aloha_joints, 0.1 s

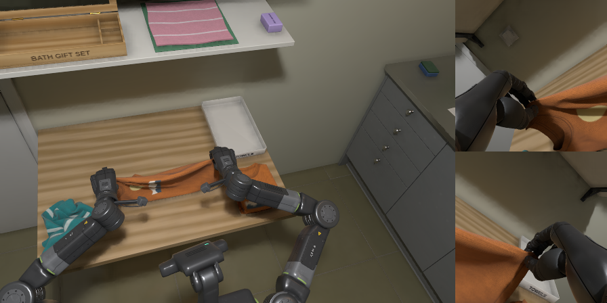R joints 125 47 -78 112 -135 77 -114, 650 -176 192, 55 0 -84, 84 0 55, 0, tips 16 46 121, 22 60 126, 5 58 125, -13 53 122, -28 55 109. L joints 126 50 -79 112 46 -74 65, 652 192 191, 55 0 -84, -84 0 -55, 0, tips 16 -45 122, 20 -59 125, 4 -59 125, -13 -53 122, -27 -56 109. Torso joints 86. Base. Camera -110 124 1244, 58 -26 -77, -31 -95 9
[2.194, 0.874, -1.380, 1.956, 0.804, -1.298, 1.130, 0.00, 0.016, -0.045, 0.122, 0.020, -0.059, 0.125, 0.004, -0.059, 0.125, -0.013, -0.053, 0.122, -0.027, -0.056, 0.109, 2.182, 0.827, -1.363, 1.958, -2.361, 1.347, -1.987, 0.00, 0.016, 0.046, 0.121, 0.022, 0.060, 0.126, 0.005, 0.058, 0.125, -0.013, 0.053, 0.122, -0.028, 0.055, 0.109, 0.086, 0.000, 0.000, 0.000]

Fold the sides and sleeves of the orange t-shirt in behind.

[2.191, 0.873, -1.381, 1.952, 0.803, -1.295, 1.129, 0.00, 0.019, -0.067, 0.111, 0.020, -0.043, 0.119, 0.004, -0.051, 0.122, -0.013, -0.053, 0.122, -0.027, -0.056, 0.109, 2.179, 0.826, -1.364, 1.954, -2.361, 1.345, -1.988, 0.00, 0.019, 0.067, 0.110, 0.021, 0.043, 0.119, 0.005, 0.050, 0.121, -0.013, 0.053, 0.122, -0.028, 0.055, 0.109, 0.086, 0.000, 0.000, 0.000]
